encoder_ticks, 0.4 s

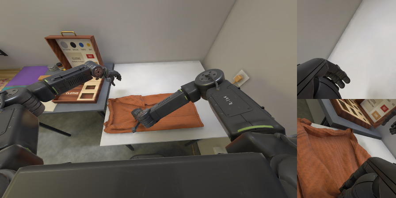R joints 77 13 -124 111 -161 59 -85, 378 59 829, 0 0 -100, 81 58 0, 0, tips 11 33 106, 15 44 106, 3 43 107, -10 38 102, -23 40 92. L joints 72 44 -87 79 76 -41 5, 624 195 921, 0 0 -100, -84 54 0, 45, tips 13 -11 105, 18 -68 105, 3 -68 105, -10 -68 102, -23 -69 92. Torso joints 778. Base. Head -3 56. Camera 125 -3 1436, 55 -3 -83, -5 -100 0
2921,2192,642,3311,221,2718,1084,0,11,33,106,15,44,106,3,43,107,-10,38,102,-23,40,92,2864,2546,1060,2948,2907,1579,2103,45,13,-11,105,18,-68,105,3,-68,105,-10,-68,102,-23,-69,92,778,0,0,2048,2014,2687

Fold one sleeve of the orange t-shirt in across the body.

2948,2190,681,3273,293,2643,968,0,14,56,98,16,31,101,4,35,103,-10,39,102,-23,40,92,2864,2546,1060,2948,2907,1579,2103,45,13,-10,104,17,-68,105,3,-68,105,-10,-68,103,-23,-69,92,779,0,0,2048,2014,2687
